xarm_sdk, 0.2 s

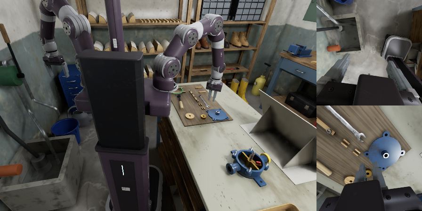R 289 -501 122, -1 -2 -100, -33 -94 2, 19. L 239 498 263, 0 0 -100, 0 -100 0, 94. Base. Camera -704 -206 716, 82 6 -56, 8 -100 2
right.set_servo_cartesian([288.6, -501.4, 122.3, 179.0, 0.2, -19.4])
right.set_gripper_position(176)
left.set_servo_cartesian([238.9, 498.2, 262.8, -180.0, 0.1, 0.0])
left.set_gripper_position(850)
base.move(0.0, 0.0, 0.0)

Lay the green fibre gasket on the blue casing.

right.set_servo_cartesian([347.5, -468.1, 115.5, 179.4, -0.4, -11.9])
left.set_servo_cartesian([239.0, 498.3, 262.7, -180.1, 0.1, 0.0])
base.move(0.1, 0.0, 0.0)
